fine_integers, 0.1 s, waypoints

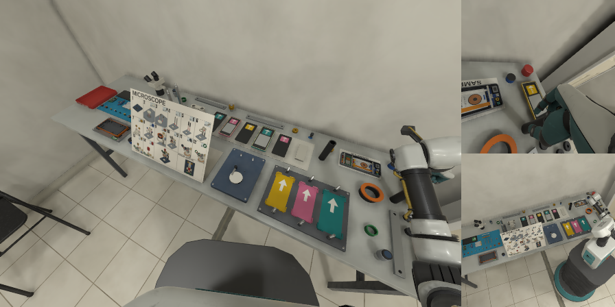R 458 -594 130, 0 0 -100, 33 -94 0, 11, tips 14 28 124, 16 65 127, 6 43 74, -10 40 66, -22 39 59. Base. Camera 93 3 658, 61 7 -79, 10 -99 -1
45763,-59350,12954,-30947,-5212,-63,1092,1424,2806,12434,1599,6469,12692,616,4325,7364,-995,4021,6574,-2164,3888,5919,0,0,0

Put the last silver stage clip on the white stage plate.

43144,-61557,15146,-31275,-2494,-57,1785,1440,2322,12410,1486,6930,12615,616,4325,7377,-999,4028,6619,-2114,3892,5849,-16,-38,3
